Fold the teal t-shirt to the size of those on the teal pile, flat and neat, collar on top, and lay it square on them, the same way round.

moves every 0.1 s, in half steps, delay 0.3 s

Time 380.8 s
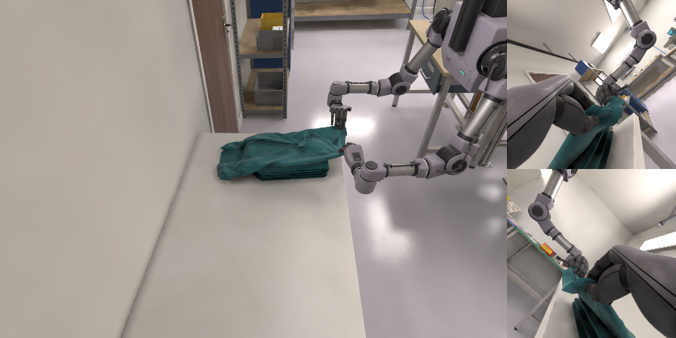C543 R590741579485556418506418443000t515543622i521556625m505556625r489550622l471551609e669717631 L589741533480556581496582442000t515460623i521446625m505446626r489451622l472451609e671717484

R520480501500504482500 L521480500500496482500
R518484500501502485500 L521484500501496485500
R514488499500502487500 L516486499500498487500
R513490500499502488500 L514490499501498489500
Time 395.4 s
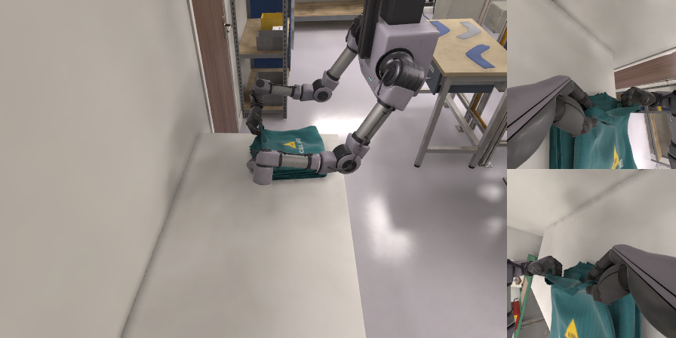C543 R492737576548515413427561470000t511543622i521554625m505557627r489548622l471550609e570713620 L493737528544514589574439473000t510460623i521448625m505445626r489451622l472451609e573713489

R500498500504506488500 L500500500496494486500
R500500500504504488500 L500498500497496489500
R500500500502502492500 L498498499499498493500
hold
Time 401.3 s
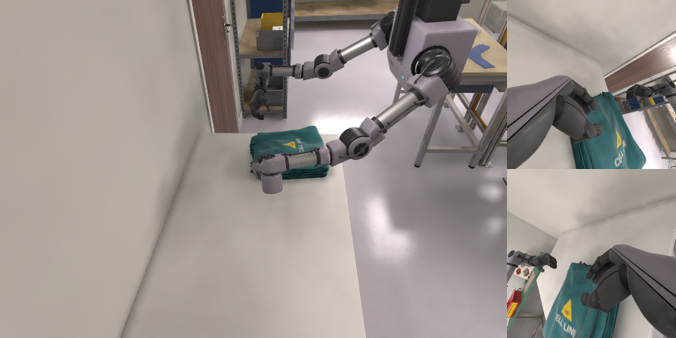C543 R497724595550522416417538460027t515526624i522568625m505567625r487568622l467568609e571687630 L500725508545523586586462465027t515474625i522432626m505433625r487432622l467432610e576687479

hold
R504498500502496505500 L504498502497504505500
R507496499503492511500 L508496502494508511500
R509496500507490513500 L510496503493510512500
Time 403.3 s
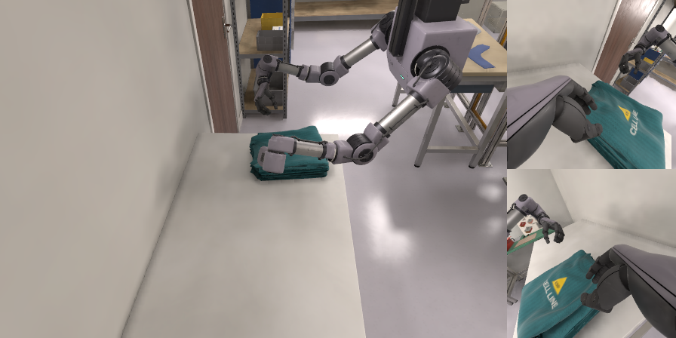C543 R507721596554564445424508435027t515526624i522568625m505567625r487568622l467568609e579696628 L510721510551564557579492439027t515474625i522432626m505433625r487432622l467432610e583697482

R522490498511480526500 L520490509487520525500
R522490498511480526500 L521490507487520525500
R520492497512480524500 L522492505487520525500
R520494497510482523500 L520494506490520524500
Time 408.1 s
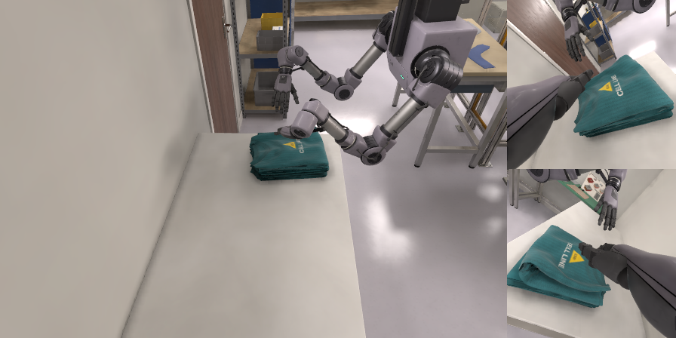C543 R525715596499600495478495403032t566595580i530637603m505646610r481636606l458612595e595711616 L527716513499600505527506404029t557397574i530359600m505347602r480355597l456380588e598711497

R508508498497500501500i500500499m500501499 L507508504504502502500
R517514493495498502500i500499500 L516516508506502501500
R525522491491496500500i500499500 L525522509509504500500
R527528487488496501500i500503495 L527526510511504501500
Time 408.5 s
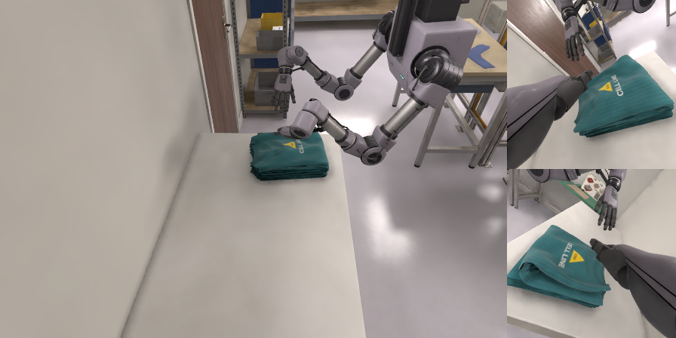C543 R525715596499600494478494403028t556604574i530641600m505653602r480644598l456622585e595711616 L527716513498600506527506404028t556396574i530360602m505347602r480355597l456380588e598711497

R530534486487496502500 L530532511512504502500
R537540486485494503500 L537538515514504503500
R545546483483494502500 L543546518516506504500
R549550481481494501500 L547552518519508503500
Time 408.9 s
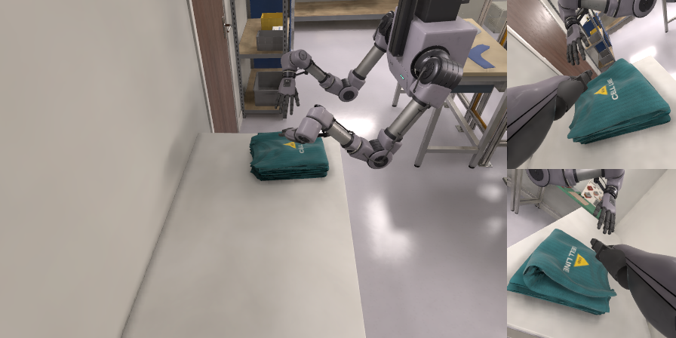C543 R530720593498599488481487403027t556604574i530639602m505654602r480644597l456622585e601714618 L532721516498599512524513404028t555396574i530360601m505347602r480355597l456380588e604714495

R550554479478494502500 L549554519520508504500
R550554479478492502500i500499500 L549554519520508504500
R550554479478492502500i500503496 L551554520521506502500
R547552480480494503500 L546550520521506502500
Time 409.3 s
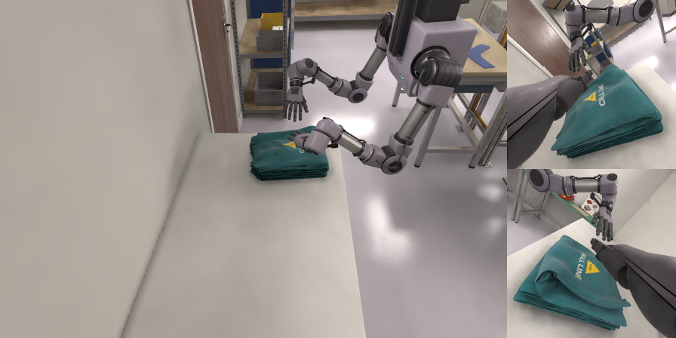C543 R539730589497597475486475404028t556604574i530640601m505654602r480644597l456622585e614719622 L541731520496597525519525405028t555396574i530360601m505347602r480355597l456380588e617719491

R544550480480494503500 L543548518519506503500
R541542483483494502500 L537542515516506504500
R532534487486496501500i500499500 L531536514514506503500
R526530489488496501500i500503496 L526532511512504502500
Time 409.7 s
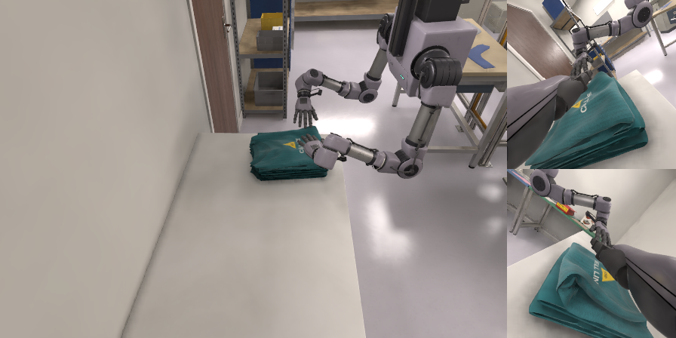C543 R550742584497592460491460409028t556604574i530640601m505654602r480644597l456622585e628722625 L551742525495592540513540409028t555396574i530360601m505347602r480355597l456380588e631722487

R522526489490496502500 L523524508510502503500
R518520491493498501500 L517520507506502501500
R512512495 L512512504504502500500
hold
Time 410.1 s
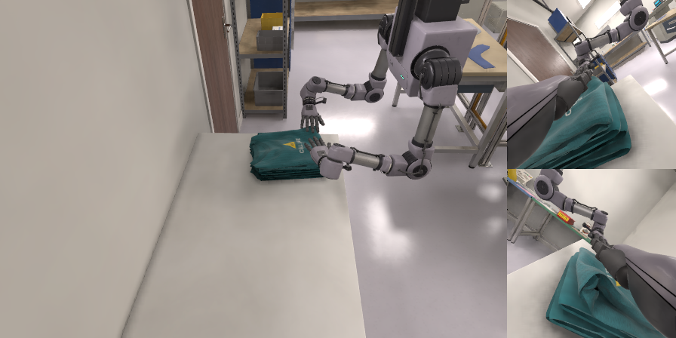C543 R557749581497587451495451413028t556604574i530639602m505654602r480644597l456622585e636722626 L558749528495587549509549413028t555396574i530360601m505347602r480355597l456380588e639722486

Ri500499500
Ri500503496
hold
R500500500
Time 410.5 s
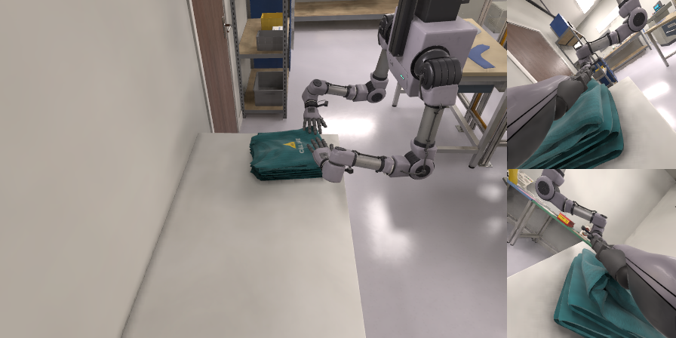C543 R559751580497586449496449414028t556604574i530640601m505654602r480644597l456622585e638722626 L560751529495586551508551415028t555396574i530360601m505347602r480355597l456379587e641722486

R500502500 L500502500
R500508500i500499500 L500508500
R500512500i500503496 L500512500
R500512500 L500512500
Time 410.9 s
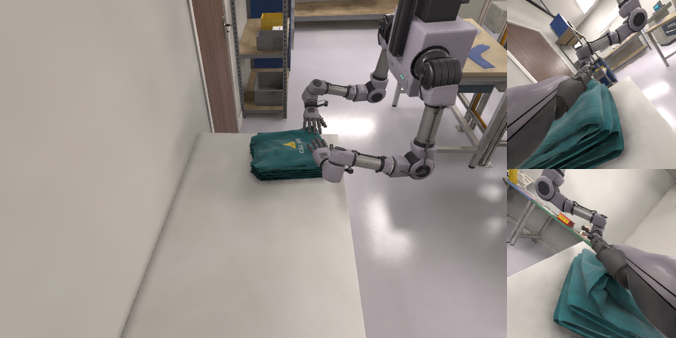C543 R559751580497586449496449414028t556604574i530641601m505654602r480644597l456622585e638722626 L560751529495586551508551415028t555396574i530360601m505347602r480355597l456379587e641722486

R500510500 L498510499
R500510500 L498510499
R500512500i500499500 L500512500
R500512500i500503497 L502512501
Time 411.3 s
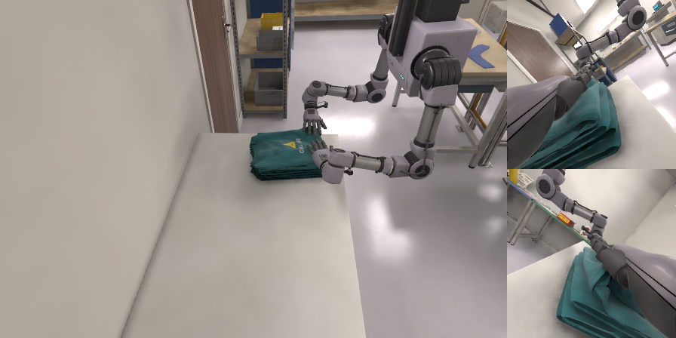C543 R559753580498586449496449414028t556604574i530640601m505654602r480644597l456622585e638722626 L560753529495586551508551415028t555396574i530360601m505347602r480355597l456379587e641722486

R500512500 L500512500
R500512500 L500512500
R500512500i500500499 L500512500
R500512500i500500499 L500512500l500498498
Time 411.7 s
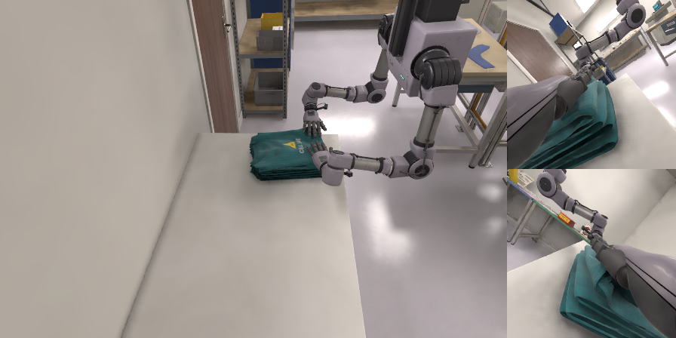C543 R559756580498586449496449414028t556604574i530640601m505654602r480644597l456622585e638722625 L560756529495586551508551415028t555396574i530360601m505347602r480355597l456379587e641722487

R500512500i500500499 L500512500
R500510500i500503496 L499510502
R500510500 L500510500l500499498
R499512502500498500500 L500512500
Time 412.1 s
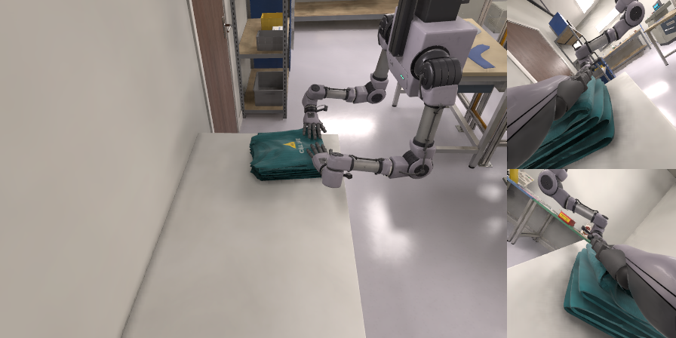C543 R559758579498586449496449414028t556604574i530640601m505654602r480644597l456622585e638723625 L560758529495586551508551415028t555396574i530360601m505347602r480355597l456378586e641722487

R500512500 L500512500i500501500l500501500
R500512500 L500512500i500497496l500501501
R500512500 L500512500
R500512500 L500512500
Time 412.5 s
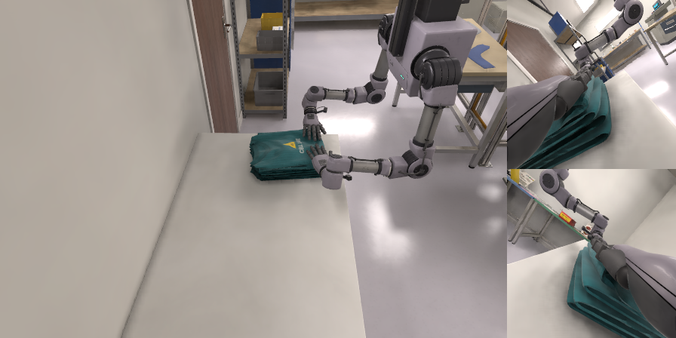C543 R559761580498586449496449414028t556604574i530640601m505654602r480644597l456622585e637723624 L560761529495586551508551415028t555396574i530360601m505347602r480355597l456377584e641722488

R500512500 L500510500
R500512500 L500510500
R500512500 L501512498i500501500
R500510500i500499500 L500512500i500497496
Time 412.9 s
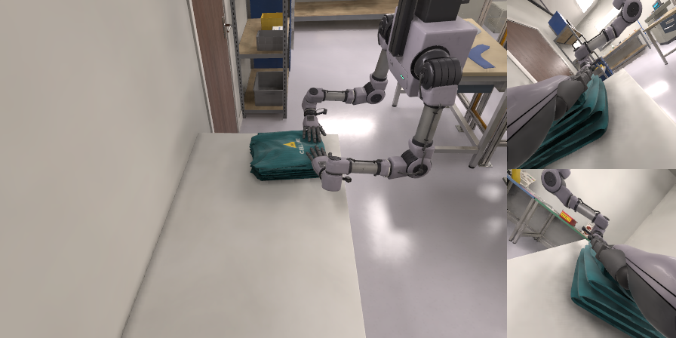C543 R559763580498586449496449414028t556604574i530640601m505654602r480644597l456622585e636723624 L560763529495586551508551415028t555396574i530359601m505347602r480355597l456378585e640722488

R500510500i500503496 L500512500i500500499
R500512500i501504494 L500514500i501495493
R500512500i501505492 Li501495492
Ri501504493 L500506500i500498496
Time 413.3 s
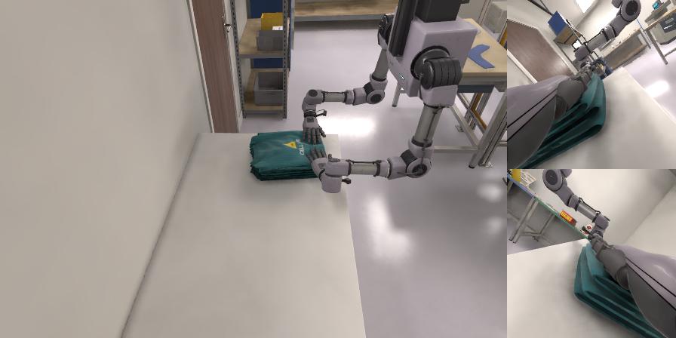C543 R559765579498586449496449414027t556604574i530639602m505654602r480644597l456622585e636723623 L560765529495586551508552415028t555396574i530360601m505347602r480355597l456378585e640722489

Ri500501496 Li500498495
Ri500501496l500499501 Lt500499500i500498494
Ri500501496 Li500497492
Ri500500499m500499500 Li500500501m500501500r500501501l500501501
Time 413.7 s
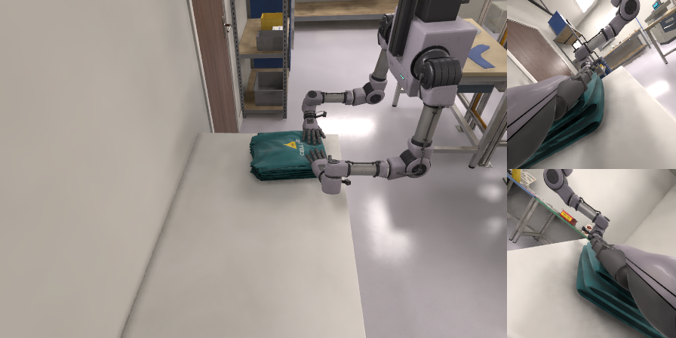C543 R558767580498586449496449414030t556604574i530643597m505654602r480645597l456622585e636723623 L560767529495586552508552415030t556396574i530358598m505346602r480355597l456378585e639722489

Ri500499503 L502502501t501500500
R501504498i500498504 L502504501t499500500
R501506498i500498504r500500501 L502506501t500500499i500502503r500501501
R500506500i500500501 L500508500t499500500
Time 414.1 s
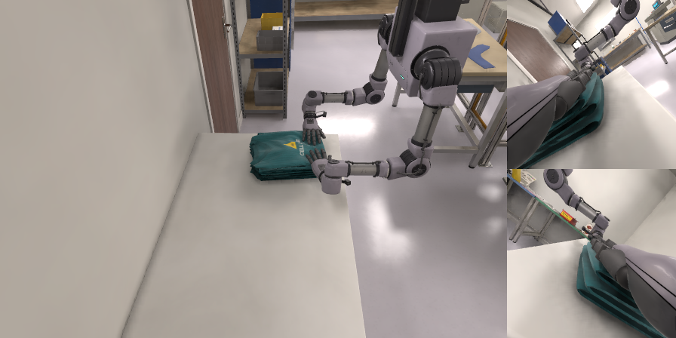C543 R558767580498586449496449414030t556604574i530644594m505653602r480645597l456622585e636723623 L560767529494586551508552415030t556396574i531355593m505347602r480355597l456378585e639723489

R502506501 Lr500501502l500501502
R502506501 L503506499t497499501
R503508499t499500500m500501500 L503508499t498499500
Lt500499500m500500501
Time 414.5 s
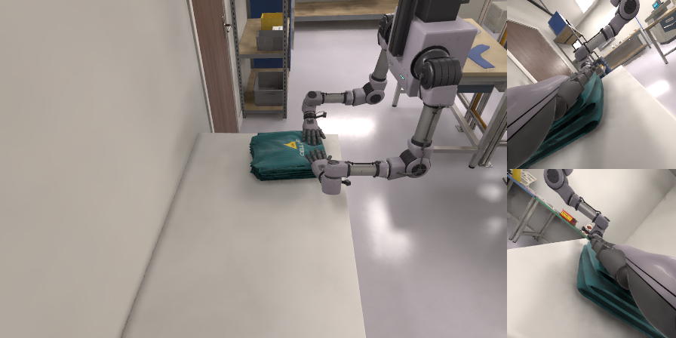C543 R558768579497586449497449414029t556604574i530643597m505653602r480645597l456622585e636723623 L560767529494585552508552415030t557397574i530356596m505347601r480355596l456377584e639723489

R503508499t501500501i500499501 L502508501t500501500
Rt502499501m500499501 Lt499500500i500501502m500501502r500502502
Rt501500500i500499501r500499501 L502508501t498500500
R502508501t499501500m500499501 L503508499t498499500r500503503
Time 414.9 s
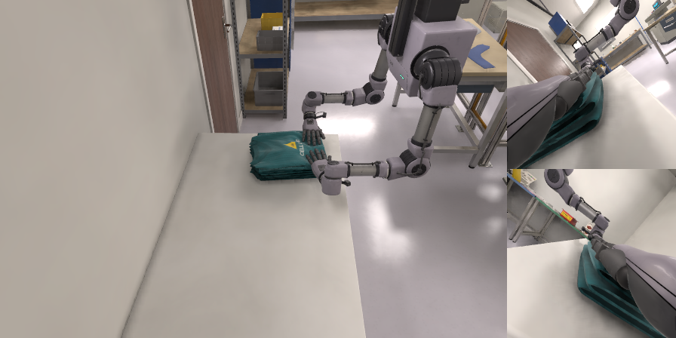C543 R558768579497586449497448414030t555604574i530644596m505654601r480645597l456622585e636723623 L560768529494585552508552415030t556396574i530356596m505346601r480354597l456377585e639722489

Rt498501500r500498501 L503508499t500499500i500501500m500502502
Ri500499501 Lt497499500
R503506499m500499501 Lt499500500i500500499
Lr500503503
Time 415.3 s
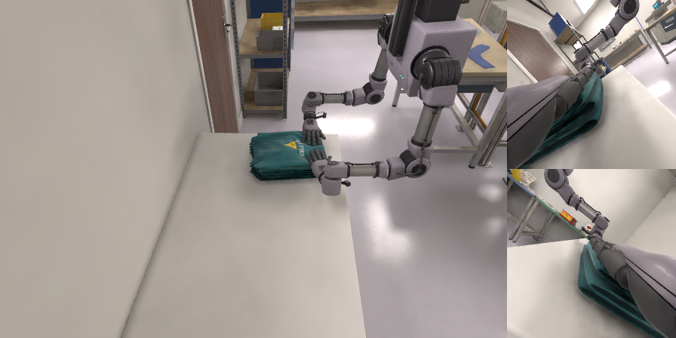C543 R558768579497586448497448414030t557604574i530644597m505654602r480645597l456622585e636723623 L559768529494585552508553415031t556397574i530356597m505346602r480355597l456377584e639722489

Rl500499502 Ll501502502
Ri500499501 Li500500498
R503504499 L503506499i500500498m500501501l501503502
R503500499r500500502 L503502499i500500497
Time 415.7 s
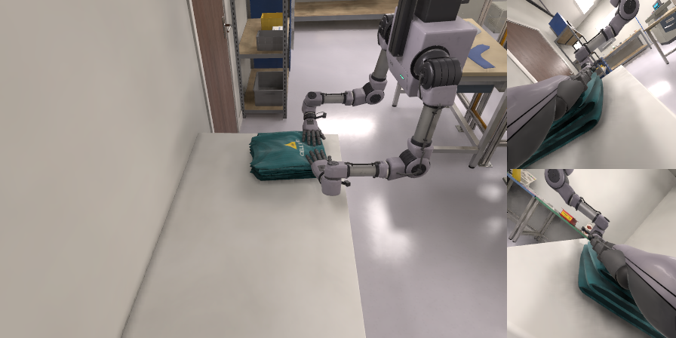C543 R558768579497586448497448414029t555604574i530643597m505653602r480644597l456622585e636723623 L559768529494585553508553415030t555396574i530357597m505347602r480355597l456377585e639722489

R503496499i500499501 L504498497i500499496
R504494500 L505494498i500499496l501503503
R503488499l500499501 L504490497i500501500
R503484499r500500499l500499500 L503486499497502496500i500501503l501503503
